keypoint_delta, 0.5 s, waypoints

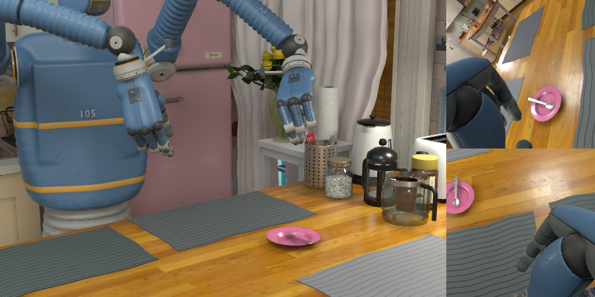R -162 378 1814, 30 75 59, 5 60 -80, 31, tips 27 32 198, 28 107 200, 10 70 120, -18 65 106. L 218 394 1858, 22 97 -13, 25 7 96, 23, tips 29 -37 180, 31 -101 179, 11 -70 120, -18 -64 107. Camera 627, 0 22 98, 100 1 0

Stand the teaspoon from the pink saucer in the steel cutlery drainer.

R534544484555439506549425557t500518499i501489499m500500499r500500500 L472557400524485442508487477t500489496i501503500m500500501r500500500
